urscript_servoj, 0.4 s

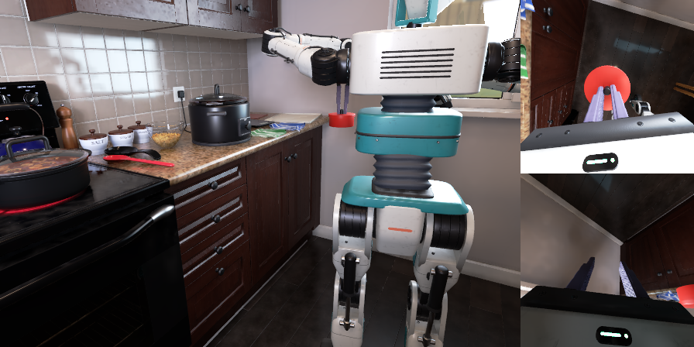R joints 71 41 -80 133 41 -85 71, 453 -81 980, 59 19 -79, -31 95 0, 59. L joints 117 50 -109 113 103 -84 -111, 430 220 1042, 7 1 -100, 15 -99 0, 16. Torso joints 400. Base. Camera -1019 95 1226, 90 31 -31, 32 -95 -3
servoj([1.2412, 0.7119, -1.3997, 2.3294, 0.7238, -1.4914, 1.2448]) # right
rq_move(137) # right
servoj([2.0446, 0.8703, -1.8992, 1.9717, 1.7978, -1.4713, -1.9458]) # left
rq_move(222) # left
set_torso([0.400])
set_base([0.000, 0.000, 0.0000])

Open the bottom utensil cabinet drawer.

servoj([1.2408, 0.7128, -1.3997, 2.3300, 0.7233, -1.4906, 1.2447]) # right
servoj([2.0458, 0.8691, -1.8984, 1.9711, 1.7991, -1.4732, -1.9454]) # left
rq_move(254) # left
set_base([0.002, 0.000, 0.0509])
